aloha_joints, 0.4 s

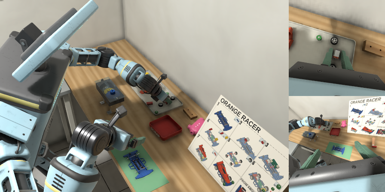R joints 78 60 -15 124 -75 82 1, 434 -228 374, 35 71 -61, 85 -51 -10, 110. L joints 78 48 -69 95 -151 78 82, 605 357 25, 51 33 -79, 54 -84 0, 27. Torso joints 429. Base. Camera 517 -883 1039, -3 78 -62, 100 2 -2
[1.361, 0.838, -1.208, 1.666, -2.642, 1.365, 1.435, 0.24, 1.353, 1.053, -0.266, 2.159, -1.305, 1.431, 0.020, 1.00, 0.429, 0.000, 0.000, 0.000]

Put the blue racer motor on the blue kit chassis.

[1.358, 0.834, -1.209, 1.661, -2.645, 1.361, 1.436, 0.16, 1.352, 1.053, -0.266, 2.159, -1.305, 1.431, 0.020, 1.00, 0.429, 0.000, 0.000, 0.000]
